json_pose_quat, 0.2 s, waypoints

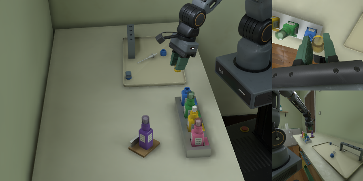R 470 117 192, 29 5 -95, 17 -99 0, 25. Base. Camera 1086 1373 1082, -27 -76 -58, -93 36 -3
{"arm": {"position": [0.470, 0.117, 0.192], "rotation": [0.013, -0.985, -0.085, -0.150], "gripper": 0.025}, "base": [0.000, 0.000, 0.000]}

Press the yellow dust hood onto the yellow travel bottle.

{"arm": {"position": [0.474, 0.176, 0.195], "rotation": [0.025, -0.978, -0.147, -0.147], "gripper": 0.000}}
